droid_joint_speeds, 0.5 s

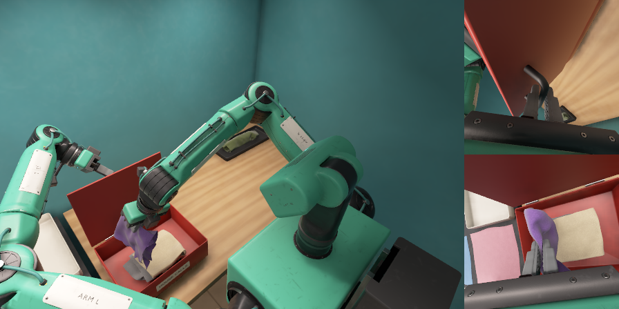R joints 125 -5 -100 99 97 -64 109, 459 217 202, 38 25 -89, -1 -96 -27, 6. L joints 108 38 -97 68 -29 102 -38, 615 189 268, -48 -58 -66, 81 0 -59, 10. Torso joints 544. Base. Camera -63 374 841, 56 -56 -61, -69 -72 3

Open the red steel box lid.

[-0.04, -0.10, -0.02, -0.08, -0.03, 0.01, 0.02, 0.95, 0.00, 0.00, 0.00, 0.00, 0.00, 0.00, 0.00, 0.92, 0.001, 0.000, 0.000, 0.000]
